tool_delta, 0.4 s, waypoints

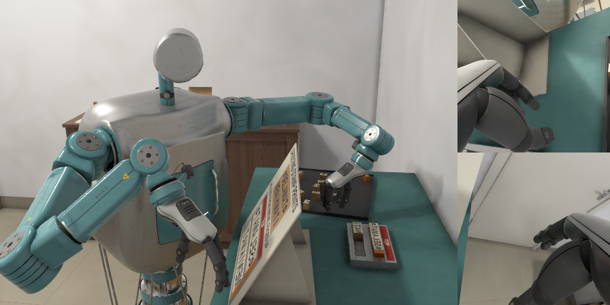R -65 474 732, 0 100 0, 71 0 -71, 96, tips 15 -12 123, 21 106 124, 4 106 125. L 289 581 1207, -3 99 12, 92 -1 39, 17, tips 15 -24 124, 15 -70 125, 7 -43 74. Base. Camera 650, -1 32 95, 100 3 0

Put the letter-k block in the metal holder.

R500500500500500500500 L598498512507491437499t500500500i500500500m500500500 B500500500
